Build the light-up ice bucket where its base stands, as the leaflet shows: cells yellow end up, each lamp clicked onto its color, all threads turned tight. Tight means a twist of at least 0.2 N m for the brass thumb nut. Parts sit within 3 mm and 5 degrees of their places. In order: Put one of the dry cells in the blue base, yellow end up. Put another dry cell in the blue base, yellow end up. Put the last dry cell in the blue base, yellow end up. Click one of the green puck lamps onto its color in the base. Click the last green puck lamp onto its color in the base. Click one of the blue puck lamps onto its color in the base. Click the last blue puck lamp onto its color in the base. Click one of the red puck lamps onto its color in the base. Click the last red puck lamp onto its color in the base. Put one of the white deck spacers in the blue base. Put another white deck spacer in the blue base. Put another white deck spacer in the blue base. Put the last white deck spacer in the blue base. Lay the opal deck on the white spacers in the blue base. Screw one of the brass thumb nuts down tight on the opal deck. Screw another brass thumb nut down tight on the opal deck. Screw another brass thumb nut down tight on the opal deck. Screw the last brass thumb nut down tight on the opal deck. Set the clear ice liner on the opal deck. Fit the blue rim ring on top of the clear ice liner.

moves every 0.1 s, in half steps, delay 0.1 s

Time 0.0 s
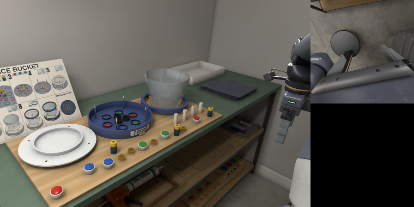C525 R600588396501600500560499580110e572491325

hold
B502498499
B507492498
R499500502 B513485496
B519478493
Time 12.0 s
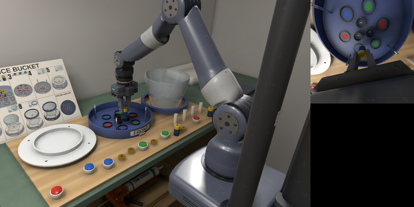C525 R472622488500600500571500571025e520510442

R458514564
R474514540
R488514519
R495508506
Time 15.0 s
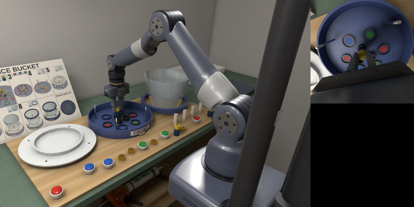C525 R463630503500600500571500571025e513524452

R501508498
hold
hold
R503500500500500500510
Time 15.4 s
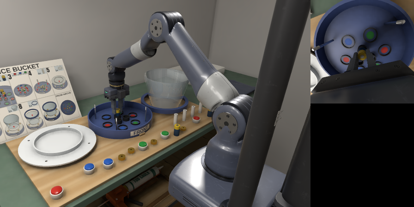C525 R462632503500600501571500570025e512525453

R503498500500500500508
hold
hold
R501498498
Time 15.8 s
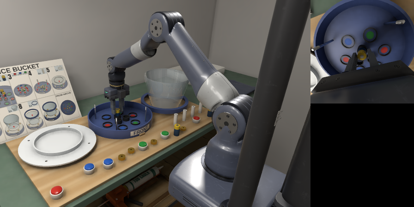C525 R462632503500600501571500570033e512525453

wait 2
R503488500
R504472498
R521462486500498500500
R545458469500494500509
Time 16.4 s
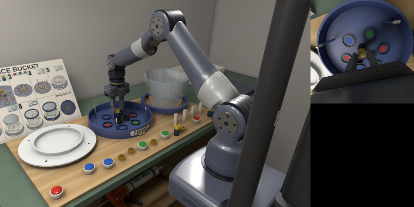C525 R463629502500600501571500571033e513523452

R567468453500492500500
R580484443500492500500
R588492442500490500500
R590494443500490500500
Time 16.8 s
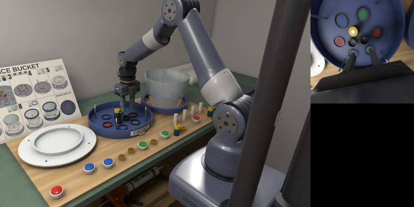C525 R478623492499600501566500575042e522511445

R593496448498490499500
R598498455498490499500
R601498462498490499500
R600496469501490498500
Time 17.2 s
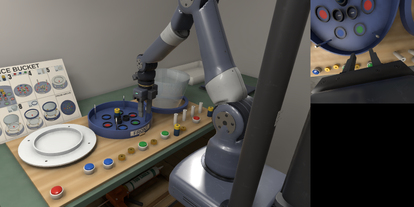C525 R501622480499600500559500580042e536499436

R602498476501490498500
R604498480498490499500
R596500484498492499500
R581504487501494498500
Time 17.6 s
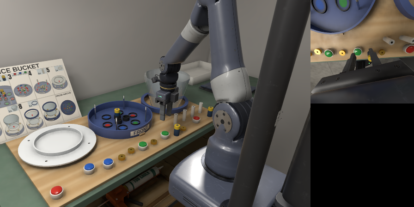C525 R521622476499600500554500584042e545495432

R557510491501494498500
R532514495
R514512498
hold
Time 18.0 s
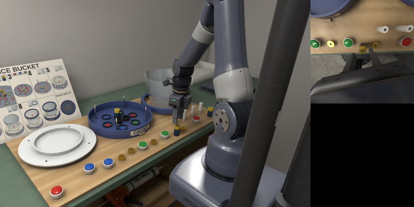C525 R532624474500600501551499586042e550494432

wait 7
R500500500
hold
R500500500
hold
hold
R500510500
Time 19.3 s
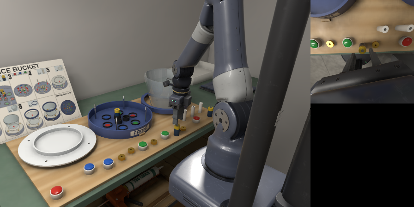C525 R532625474500600501551499586042e550494432

R500522500
R502532501497500500500
R502536501
R500532500
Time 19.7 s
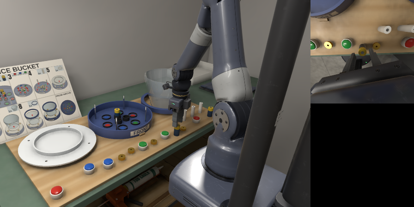C525 R532629474500600500551500586042e548496436

R501520498
R501508498
hold
hold
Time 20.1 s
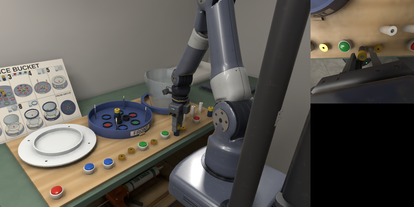C525 R531634474500600500551500586042e546499441

R501500498500500500460
R501500498500500500460
R502500501500500500460
hold
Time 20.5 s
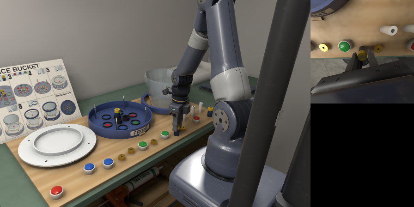C525 R532634474500600500551500586027e546499441

hold
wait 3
R500486500
R496468499
R479450501500502500500
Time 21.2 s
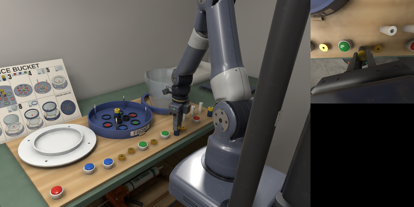C525 R531632474500600500551500586025e547497438

R458440505
R434450510500504500500
R415470512500506500500
R405484518500506500500
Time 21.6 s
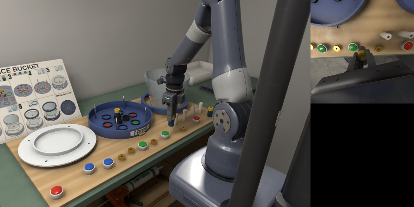C525 R523622475500600500553500585025e547494432

R404490522499508502500
R410492529499508502500
R408492537500506503500
R414492545502506501500
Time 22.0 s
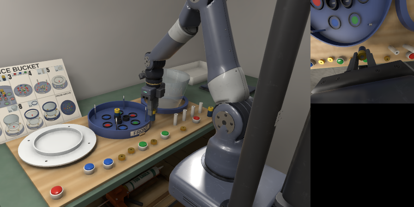C525 R501619481501600500558500582025e537498435

R418492553500506500500
R422496558500506500500
R427506558500506503500
R443524547500506503500
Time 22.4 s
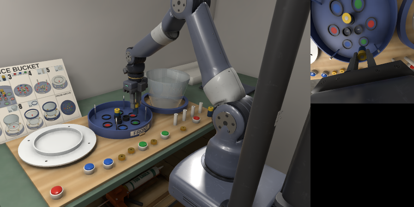C525 R483618492501600500561500579025e527506442

R461538533
R479536517
R496524505
R503510500
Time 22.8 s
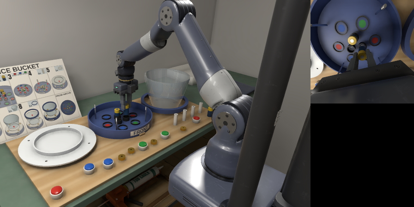C525 R473625500500600499563501577025e520516449

R503502500
hold
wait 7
R502496497
hold
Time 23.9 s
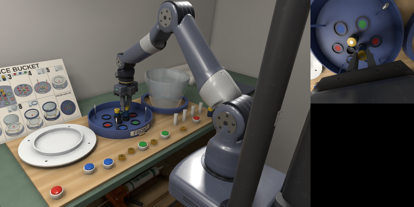C525 R473627500500600500563500577025e519516450

R503498500
hold
hold
hold
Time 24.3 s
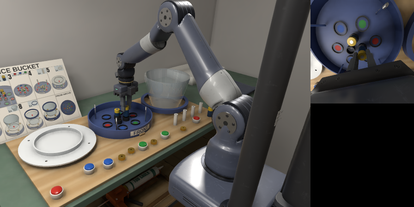C525 R473627500500600500563500577025e519516450

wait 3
R501500498
hold
hold
R501500498
R501504498
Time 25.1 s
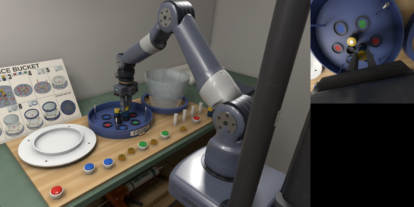C525 R473627500500600500563500577025e519516450

R503508500
R503510500
R503512500
R503516500
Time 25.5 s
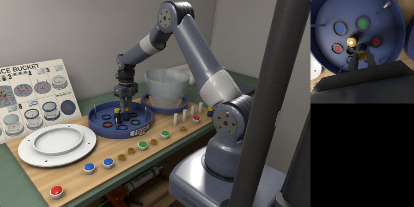C525 R473628500499600500563501577025e519517450

R501498498
hold
hold
R503498500
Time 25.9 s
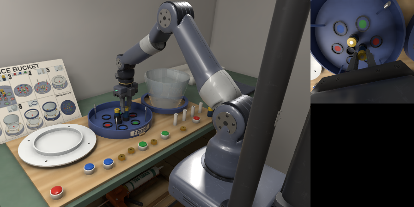C525 R473628500500600500563500577025e519517450

hold
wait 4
R503498500501500498500
hold
R501496498
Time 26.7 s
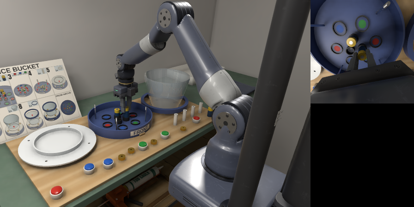C525 R473628500500600500563500577025e519517450

hold
R503500500
R503506500
R503508500
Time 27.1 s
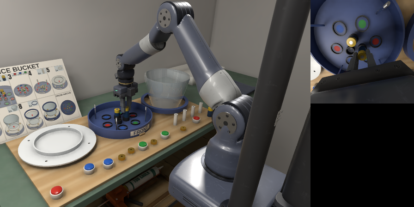C525 R473628500500600500563500577025e519517450

R501510498
R501510498
R501510498
R503508500
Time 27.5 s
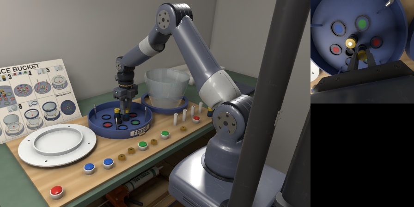C525 R473631500501600500563500577025e518518451

R503508500
R503506500
hold
hold
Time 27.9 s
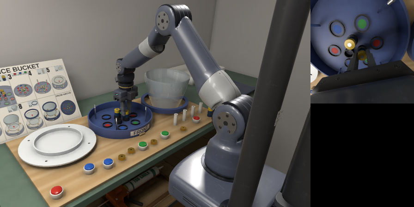C525 R473633500500600500563500577025e517519451

R501500498498502499510
R501500498498502499508
R501498498500500500500
hold
hold
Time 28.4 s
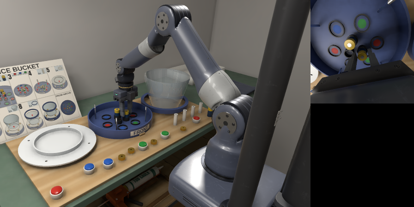C525 R473633500501600500564500577035e517519452

hold
R503494500
R503478500
R507458501
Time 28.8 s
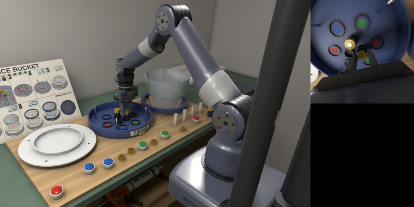C525 R473632500501600500564500577033e518518451

R522432504
R545422507500500500509
R573440514500502500500
R595466518
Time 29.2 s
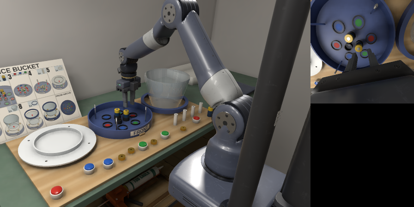C525 R478619501501600500564500577033e524512448

R605486521500504500500
R608496521
R607500522500502500500
R610500522500504500500
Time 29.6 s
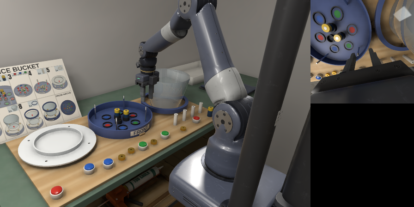C525 R500615505500600500566500575042e536505447

R607498522
R607498522498502499500
R607498522498504499500
R608500521501504498500
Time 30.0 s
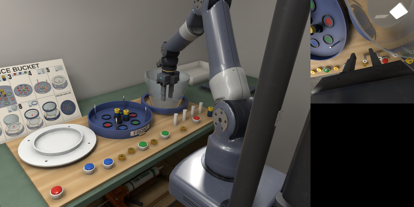C525 R527615511500600499568501574042e550502449

R605500521
R608498523501502498500
R607498522500504500500
R607500522500504500500
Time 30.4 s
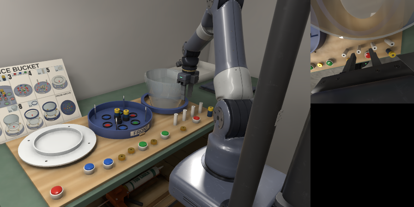C525 R548615515500600499569500572042e557502450

R604504522
R599514519501502498500
R583530517501504498500
R557542511
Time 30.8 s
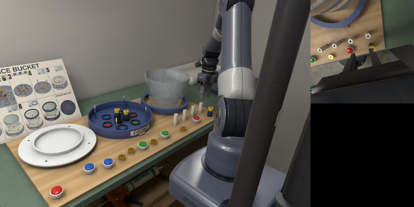C525 R571616520500600499571501571042e567504454

R529540508
R509528502
hold
R500502497
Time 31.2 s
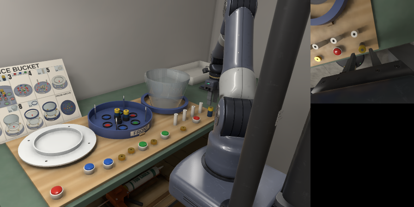C525 R579625522500600499571500570042e571509459

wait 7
R498500499
hold
R498500499
hold
hold
R500508500
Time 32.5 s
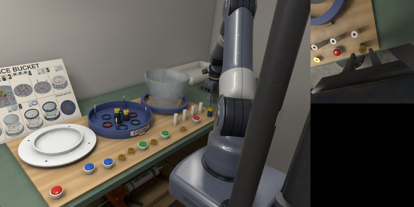C525 R579625521500600500571500570042e571509459

R500518500
R500530500
R500538500
R500530500
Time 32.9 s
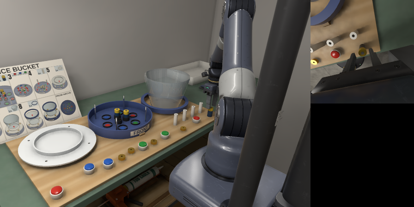C525 R579630522500600499571500570042e571511461

R501520498
hold
hold
R498498499500500500460
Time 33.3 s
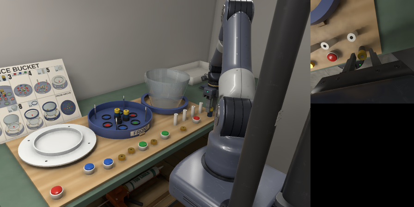C525 R579634522500600500571500570042e572513464

R498500499500500500460
R500500500500500500460
hold
hold
